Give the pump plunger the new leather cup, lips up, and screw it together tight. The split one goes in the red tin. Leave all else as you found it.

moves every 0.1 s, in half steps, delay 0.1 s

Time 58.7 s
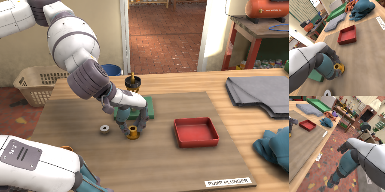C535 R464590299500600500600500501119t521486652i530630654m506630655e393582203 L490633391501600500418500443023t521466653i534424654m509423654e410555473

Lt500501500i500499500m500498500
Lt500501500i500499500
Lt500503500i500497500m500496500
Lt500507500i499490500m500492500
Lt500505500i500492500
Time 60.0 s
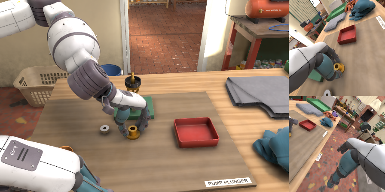C535 R464590299500600500600500501119t521486652i530630654m506630655e393582203 L490632391500600500418500443038t521471653i534413654m509413655e410555474

L501424506t500510500i500490500m500490500e487466508
L500412516t500511500i500489500m500489500e481460512
L501404528t500509500i500491500m500491500e472456521
L501404542500502502500t500506500e465458528
L500412556e461468533
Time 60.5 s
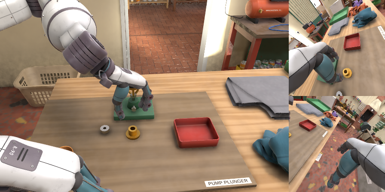C535 R464590299500600500600500501119t521486652i530630654m506630655e393582203 L490610396500600500417500444066t521485653i534399654m509399655e404545478

L502416566e456476539
L503426576e452480542
L503434582e451488544
L502452586e451496544
L501466582e454504541
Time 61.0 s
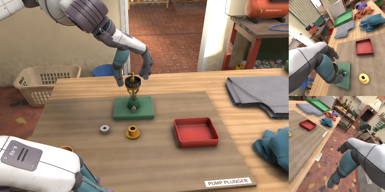C535 R464590299500600500600500501119t521486652i530630654m506630655e393582203 L490593415500600500417500444068t521486653i534398654m509398655e392541488

L501490564e467508530
L501506540e480508518
L502512518
hold
L500500500
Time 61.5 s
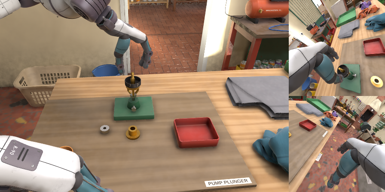C535 R464590299500600500600500501119t521486652i530630654m506630655e393582203 L491592425500600500417500444068t521486653i534398654m509398655e387543493

hold
hold
L498522500t500499500i500501500m500501500
L498544500
L498558500
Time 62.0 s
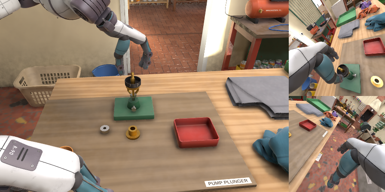C535 R464590299500600500600500501119t521486652i530630654m506630655e393582203 L490596425500600500417500444067t521486653i534399654m509399655e387545493

L500552500500500498500e500516504
L500542500e498510504
L500530500
L500518500
hold
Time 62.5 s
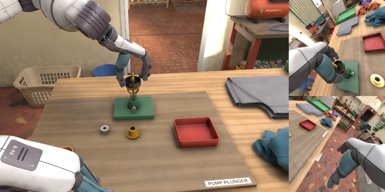C535 R464590299500600500600500501119t521486652i530630654m506630655e393582203 L490606425501600500417501444066t521485653i534399654m509399655e387548494

hold
Lt500498500i500502500m500502500
Lt500495500i500505500m500506500
Lt500491500i500508500m500509500
Lt500489500i500510500m500510500
Lt500501500i500511500m500511500
